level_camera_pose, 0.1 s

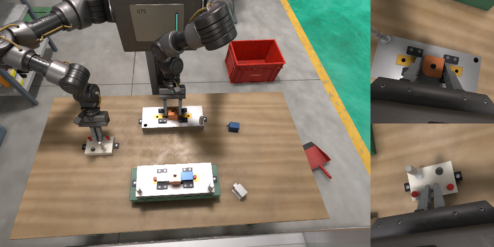R -343 795 371, 3 87 -49, -100 0 -6, 8. L -29 762 490, 3 86 -50, -100 0 -6, 51. Camera 836, 3 87 49, 100 -3 0
R414699343503587451400500494008 L493691373503586450400500494051

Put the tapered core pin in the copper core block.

R414698343503587451400500494000 L493689373503586450400500494051
